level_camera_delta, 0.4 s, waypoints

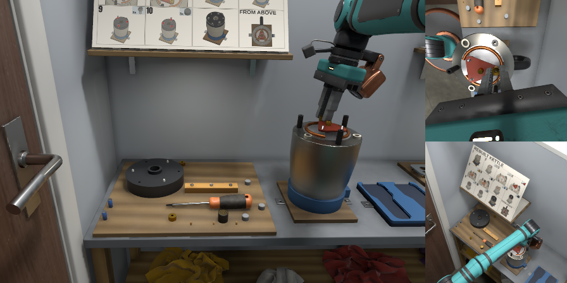R 271 227 685, -17 98 -4, -27 0 96, 16. Base. Camera 451, 1 41 91, 100 -3 0

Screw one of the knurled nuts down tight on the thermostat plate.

R500500498500611500493 B500500500
